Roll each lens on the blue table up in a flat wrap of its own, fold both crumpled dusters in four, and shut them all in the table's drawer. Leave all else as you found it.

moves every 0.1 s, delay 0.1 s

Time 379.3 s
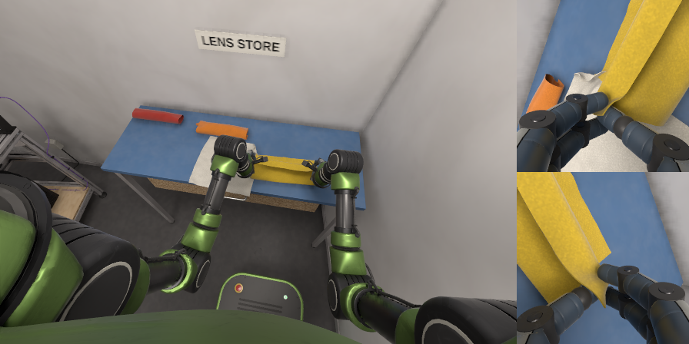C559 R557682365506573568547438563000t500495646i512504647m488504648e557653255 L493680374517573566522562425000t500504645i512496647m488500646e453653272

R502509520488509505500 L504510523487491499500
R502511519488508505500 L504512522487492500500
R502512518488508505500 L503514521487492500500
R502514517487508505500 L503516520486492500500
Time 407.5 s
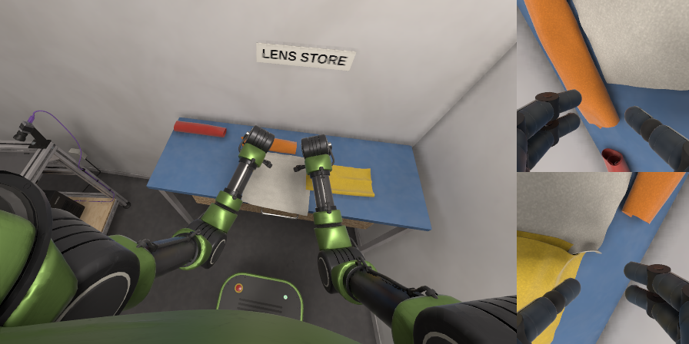C559 R556685376511574566462442572038t500471646i512527647m488527647e552649268 L497685386512574566440558445038t500528646i512473647m488473647e462649284

R496497479498482484500i500501500m500501500 L494497479503518517500t500501500i500499500m500499500
R496498478497481483500 L493497479503518517500
R496498479497481483500 L493498479503518517500t500501500
R496498479497481483500 L493498479503519517500
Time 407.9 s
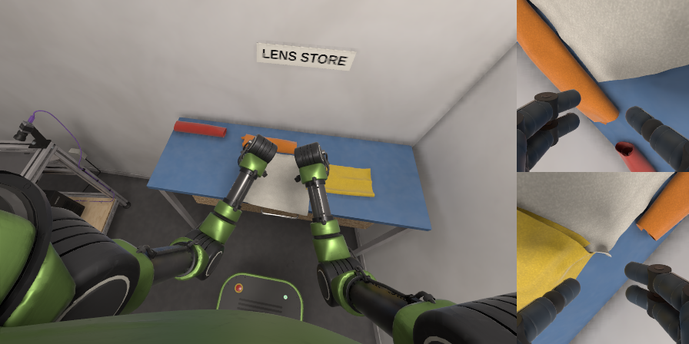C559 R554685370511574566439453564039t500471646i512527647m488527647e552651262 L495684381511574566421547460040t500529646i512472647m488472647e461651278

R495498479497482483500t500499500i500501500m500501500 L493498480503519516500t500501500i500499500m500499500
R496498478498482483500 L494499480503519517500
R495499478498482483500 L494499479503518517500
R496499478498481483500 L495499479503518517500
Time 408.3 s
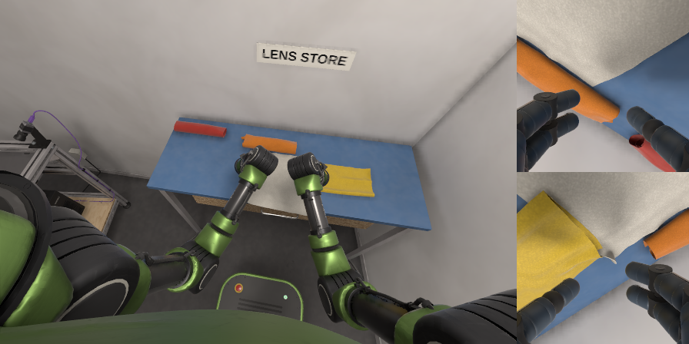C559 R553684364511574566421467551040t500471646i512528647m488528647e552653254 L493684375512574566408533479041t500530646i512472647m488471647e458653271

R495499478497481483500 L495499479503518517500t500501500i500499500m500499500
R496499478497481483500 L495499480503519516500
R495499478497482483500 L495499480503519516500
R496500478497482484500 L495499480503519516500
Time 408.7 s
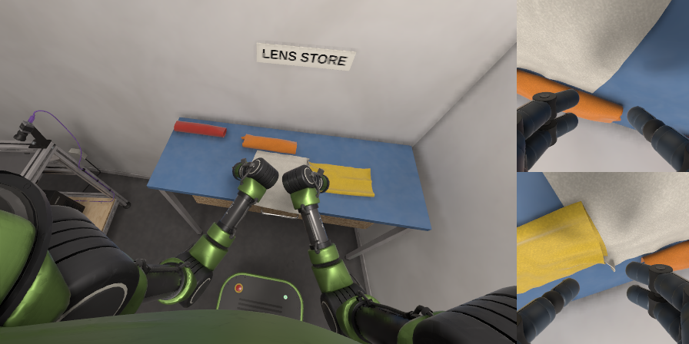C559 R552684357511574566407484534040t500470646i512528647m488528647e553655246 L492684369511575566401516499043t500531646i512471647m488471647e454655264

R495500478498481484500t500499500i500501500m500501500 L495499479503519516500t500501500i500499500m500499500
R496500477498481484500 L495500479503519516500
R495499476498480484500 L495500478503518516500t500501500i500498500m500499500
R495500475497481484500i500501500m500501500 L496500477503518515500
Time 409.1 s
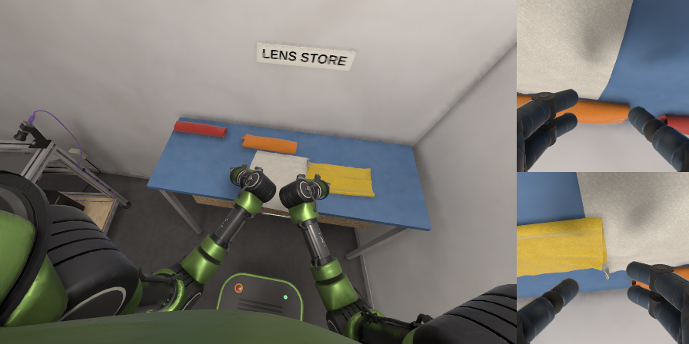C559 R550684350511574566401504512042t500470646i512529647m488529647e556655235 L490684362512575565402497522044t500531646i512470647m488470647e447655255

R495500474497480484500t500499500 L496500476503519515500t500501500m500499500
R495501473497481484500 L495501475502519515500
R494501471497480485500i500501500m500501500 L495501474502519515500t500501500m500498500
R494501471497480485500 L495501474502519515500t500501500
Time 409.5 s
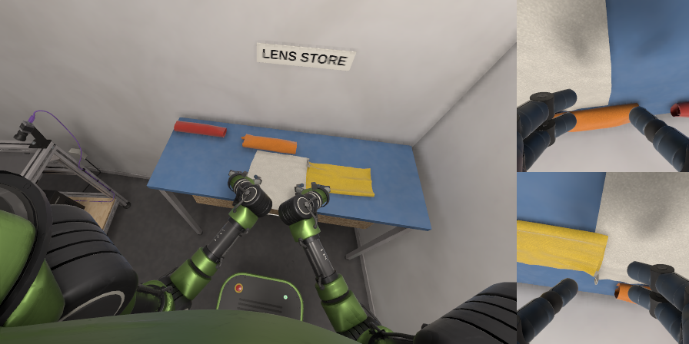C559 R549684343510575565402518494043t500469646i512530647m488530647e560655228 L489684356513575565409483538046t500532646i512469647m488469647e442655249

R494502470497480485500t500499500i500501500m500501500 L495501474503519515500t500501500i500499500
R495502471497480485500 L495502475502519514500
R494503472497480485500i500501500m500501500 L495503476502519514500t500501500
R495503474498480485500 L496503477502519515500i500499500
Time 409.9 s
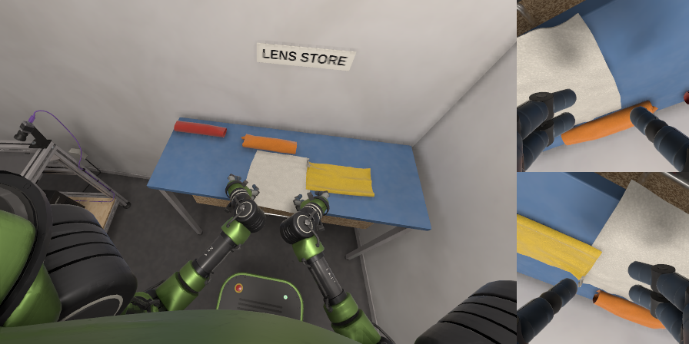C559 R547685334508576565410533473045t500468646i512530647m488530647e565653218 L487685348514576564423468555048t500533646i512468647m488468647e434653242

R495503475498480484500t500499500i500501500m500501500 L496504478503519515500t500501500i500499500m500499500
R495504477498480485500 L497504480503519515500t500501500
R496504479497481484500i500501500m500501500 L497505482502519514500t500501500i500498500
R497505483497481485500 L497505486502519514500t500501500m500499500
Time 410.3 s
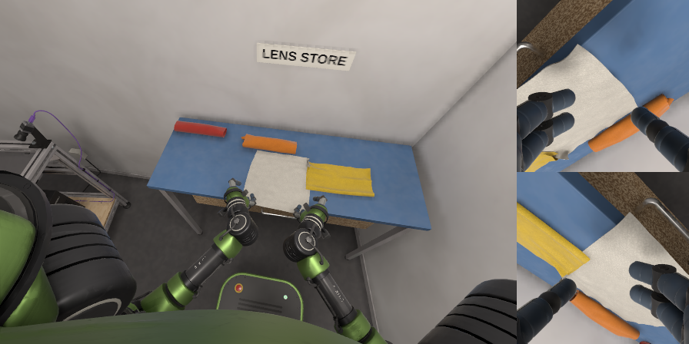C559 R545686327507576564424546454046t500468646i512531647m488531647e572650210 L486686342515576563441455568049t500534646i512468647m488467647e427651236

R497505486497481485500t500499500 L498505488502519515500t500501500m500499500
R498506491497480485500 L498506492502519515500t500501500
R498508494497480485500i500501500m500501500 L499508495502519515500t500501500m500499500
R500515498497480484500 L500515498502519514500
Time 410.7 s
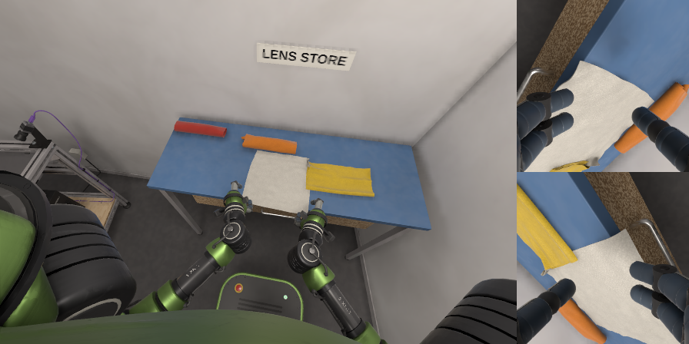C559 R545688323507577563444555438047t500467646i512532647m488532647e576647205 L486688338515578561464446576051t500535645i512466647m488467647e422649231

R500523500497480484500t500499500i500501500m500501500 L500523499503519514500t500501500i500499500m500499500
R500533502497480485500 L501533500503519514500m500499500
R500539504498481485500 L502539501503518514500
R501536504498484488500 L502537502502515512500
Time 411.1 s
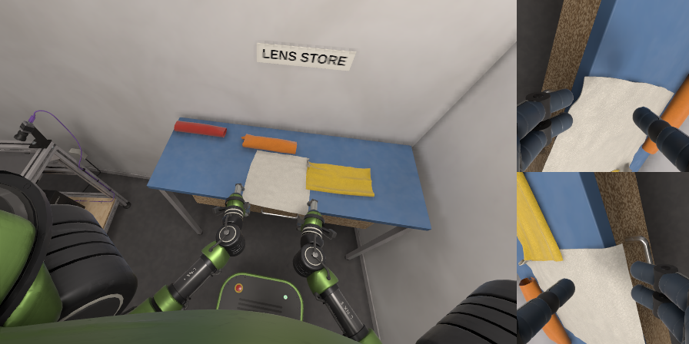C559 R545695323507578562468560427049t500466646i512532647m488532647e575646201 L486695338515578561489441580052t500535645i512466647m488466647e422647228

R500529504499487491500 L502529503501512509500
R501518503499492495500 L501518502
L500509501500504503500
R500503500
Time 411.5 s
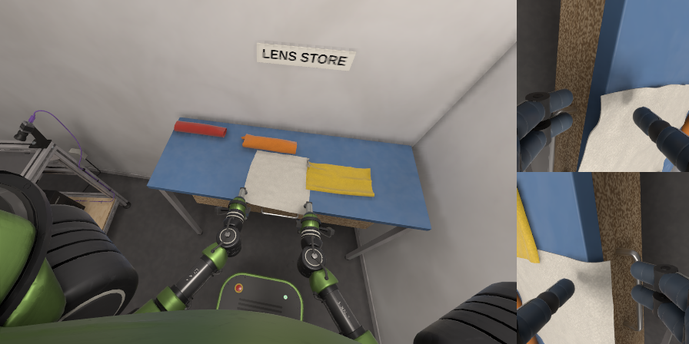C559 R545704325506579561484562423049t500466646i512532647m488532647e572647201 L486704339515579560504439579053t500535645i512466647m488466647e424648228

L500501499
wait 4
R500500500 L500500500
R500500501
hold
hold
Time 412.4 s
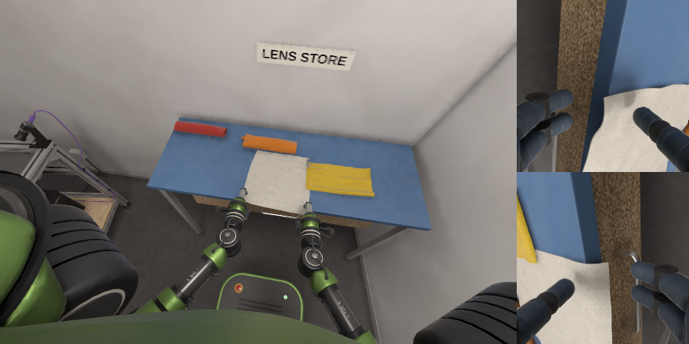C559 R545704325506579561485562423049t500466646i512532647m488532647e572647201 L486705339515579560505439579053t500535645i512466647m488466647e424648228

R500500500
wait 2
R501501501 L501503501i500501500
R502503503 L502507501t500499500m500501500
R503504505 L503510502t500496499i500504499m500504499
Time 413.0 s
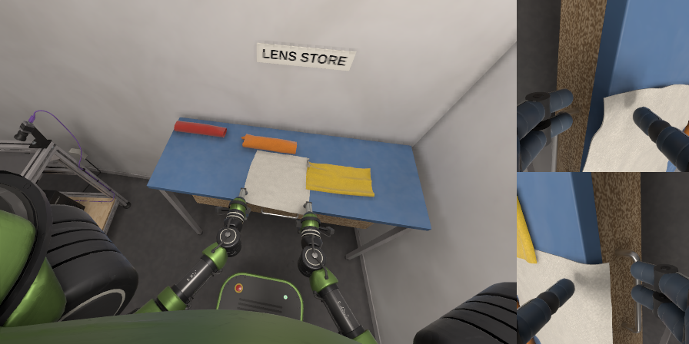C559 R545705325506579561485562423049t500466646i512532647m488532647e571647201 L487705339515579560505439579052t500535645i512466647m488466647e424648228

R503504505 L503510501t500499500i500501500m500501500
L502508501
Li500499500
hold
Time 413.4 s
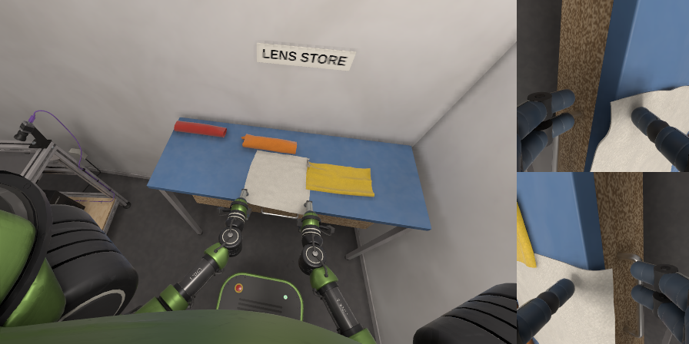C559 R546706326506579561485562423049t500466646i512532647m488532647e570647202 L487708340515579560505439579050t500534645i512467647m488467647e425649229

R500500500
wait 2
Lt500499500
Lm500501500
R500500501 L500500498i500501500
R501500502 L499500497i500501500
R501500504 L499499495t500496499i500503499m500503499
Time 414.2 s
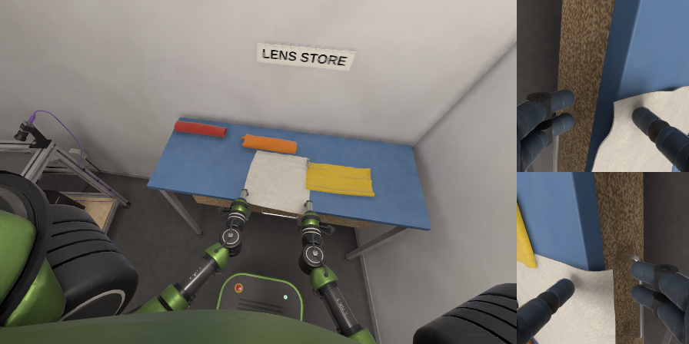C559 R546706327506579561485562423049t500466646i512532647m488532647e569648202 L487708339515579560505439579050t500535645i512467647m488468647e425649229

R501500505t500501500 L498499494t500497500i500502500m500502500
R501501506 L498499493t500495499i500504499m500504499
R502501506 L498499493t500498500i500501500m500501500
R502501506 L499499494t500496500i500503500m500503500
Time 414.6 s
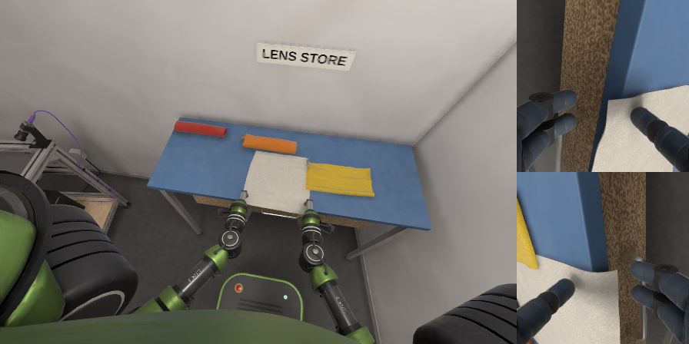C559 R546706328506579561485562423048t500467646i512532647m488532647e568648203 L487708338515579560505439579046t500533645i512470646m488470646e424648229

Lt500499501i500500501m500499501
L500500497t500496500i500503500m500503500
Lt500499500i500499500m500499500
Li500499500
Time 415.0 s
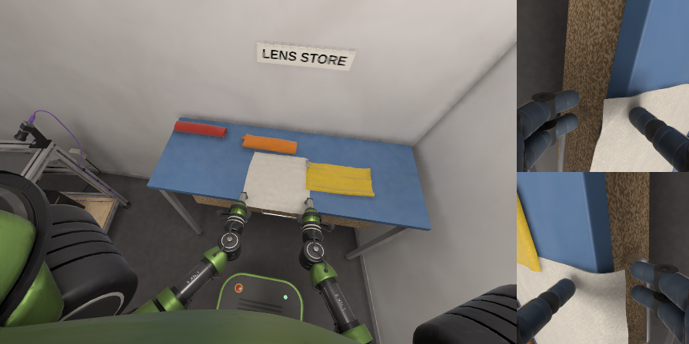C559 R547706330506579561485562423048t500467646i512532647m488532647e567649204 L487708336515579560505439579043t500532646i512471646m488471647e423648228

hold
hold
R500500502 L500498500
R501501504 L500497501
R502501507 L500495503
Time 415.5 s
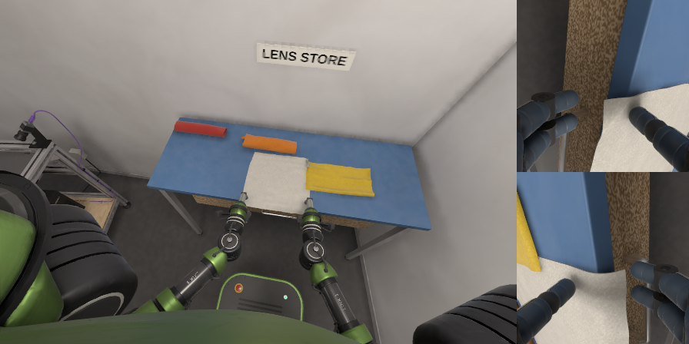C559 R547706330506579561485562423048t500467646i512532647m488532647e567649204 L487708336515579560505439579044t500532646i512471646m488470647e423648228

R502501508 L500495506
R502500508 L501496509
R502500506 L500498511
R501500505 L500499512
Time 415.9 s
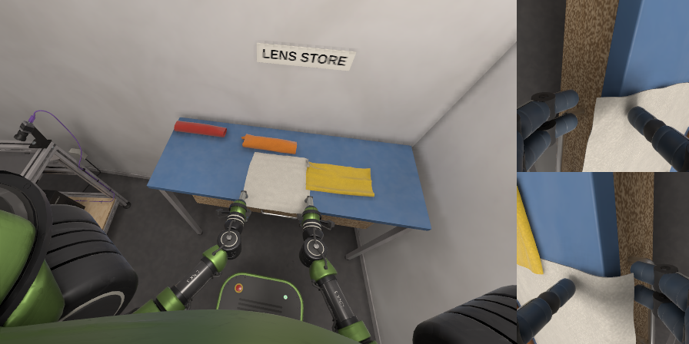C559 R547707332506579561485561423048t500467646i512532647m488532647e566649205 L487706338515579560505439579043t500531645i512471646m488470647e424648228

L500499512
L500499510
L500499508
hold
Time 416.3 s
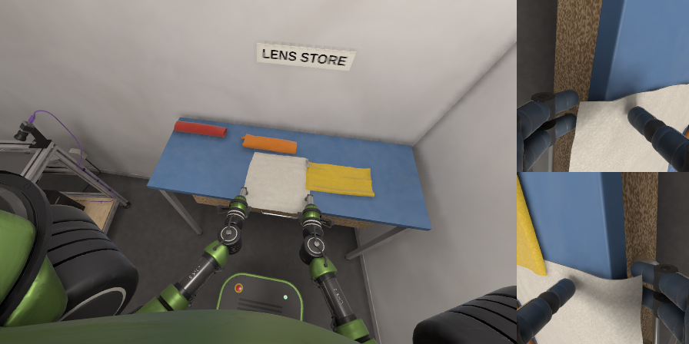C559 R548707333506579561485562423048t500467646i512532647m488532647e565650206 L487706341515579560505439579043t500531645i512471646m488470647e427649229

hold
hold
L500500500
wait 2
R500499499t500501500 L500499499
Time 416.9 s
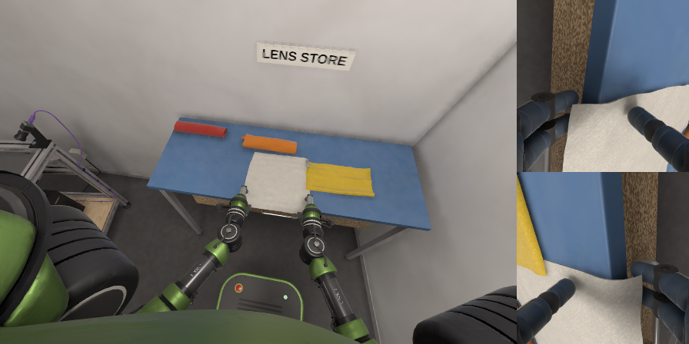C559 R548707333506579561485562423048t500467646i512532647m488532647e565650206 L487706343515579560505439579043t500531645i512471646m488470647e428649229

R500498498t500505499i500497500m500497500 Lt500496499i500503499m500503499
R500497497t500504500 L500498498t500497500i500503500m500503500
R499497497t500503499 L500497498t500497500m500503500
R499497497t500508498i500493499m500493499 L500497497t500492498i500506499m500506499
R499497497t500505500i500495500m500495500 Lt500496500i500504500m500504500
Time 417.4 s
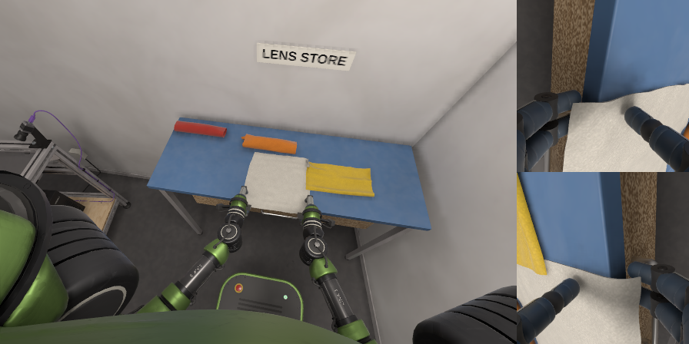C559 R548706333506579561485561423041t500471645i512530647m488530647e565649205 L487706342515579560505439579037t500527645i512473646m488473646e427649229

R499497497i500495500m500495500 L500498497t500496501i500504501m500504501
R499496497t500499501i500499500m500499500 L499498497t500501501i500500501m500500501
R499497497t500506499i500494499m500494499 L499497497t500494498i500505499m500505499
R500497497t500504500i500496500m500495500 Lt500495500i500505500m500505500
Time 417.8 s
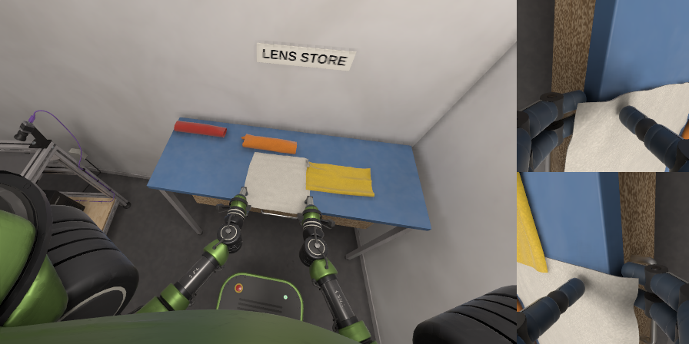C559 R547705332506579561485562423032t500475645i512525646m488525646e566649205 L487705342515579560505439579029t500523645i512477647m488477647e427649229

R500497497i500496500 L500498498t500496501
R500497497t500503501i500497501m500496501 L500498498t500498501i500504500m500504500
R499497497t500504500i500496500m500496500 L500497497t500499500i500501500m500501500
R499497496t500504500i500496500m500495500 L500497497t500494498i500505499m500505499
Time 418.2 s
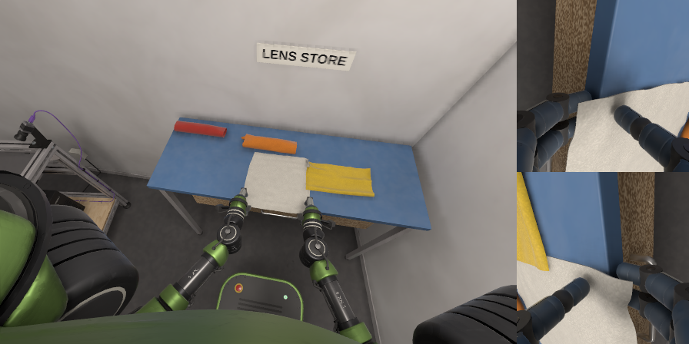C559 R547705331506579561485562423022t500480645i512520647m488519647e567649204 L487705341515579560505439579019t500518645i512482646m488482646e426649228

Rt500504500i500495500m500495500 L500497497t500497500i500503500m500503500
R500497497t500501500i500498500m500499500 L500497498t500497499i500502499m500503499
R500498498t500505499i500496499m500496499 L500498498t500492497i500507498m500507498
Rt500501500i500498500m500498500 Lt500499500i500501500m500501500
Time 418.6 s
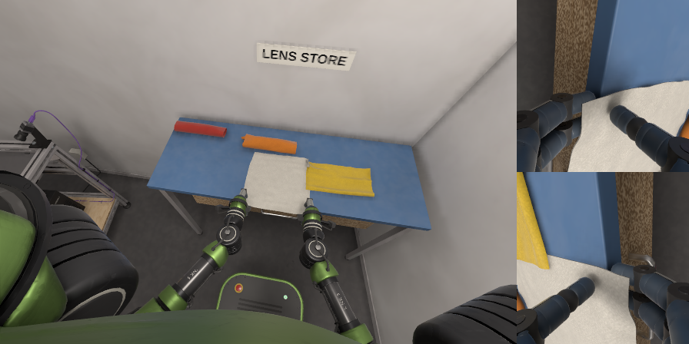C559 R547704330506579561485562423014t500484645i512516646m488515647e567649203 L487704340515579560505439579012t500514644i512485646m488486646e425648228

Rt500505499i500496499m500496499 Lt500495498i500505499m500504499
Rt500499501i500499501m500500501 Lt500504503i500499502m500499502
Lt500498500i500502500m500502500
Lt500504502i500498501m500498501
Lt500502501
Rt500501500i500499500m500499500 Lt500501501i500500501m500500501
R500499498 L500499499t500498500i500502500m500502500
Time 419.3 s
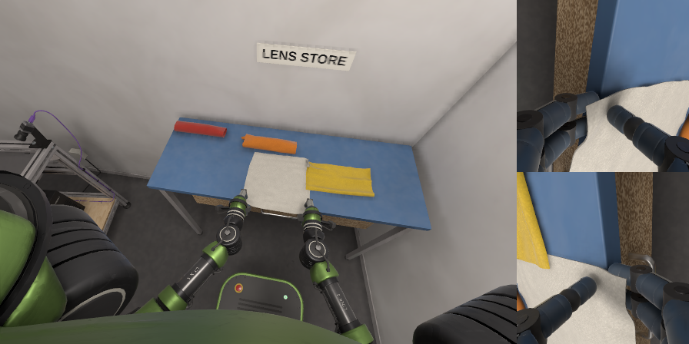C559 R547704330506579561485562423010t500486646i512513647m488514647e567648203 L487704340515579560505439579009t500513645i512488646m488487646e425648228

R499499497t500502500i500498500m500497500 L500499498t500499500i500501500m500501500
R499499496t500503499i500497499m500496499 L500499497t500497499i500503499m500503499
R499499496t500502500i500498500 L499499496t500499500i500501500m500502500
R499499496t500504499i500497499m500496499 L499499496t500496500i500504500m500505500
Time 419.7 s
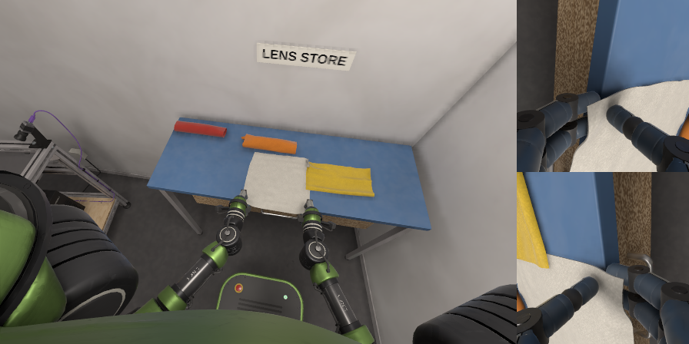C559 R547703329506579561485562423005t500488645i512511647m488511647e568648203 L487703340515579560505439579005t500511645i512490646m488489646e425648228

R499499496t500501500i500499500m500498500 L499499496
R499499496t500504500i500495500m500496500 L500499496t500496500i500504500m500505500
R500499496m500496500 L500499496t500496500i500505500m500505500
R500499497t500504500i500495500m500495500 Lt500496500m500505500
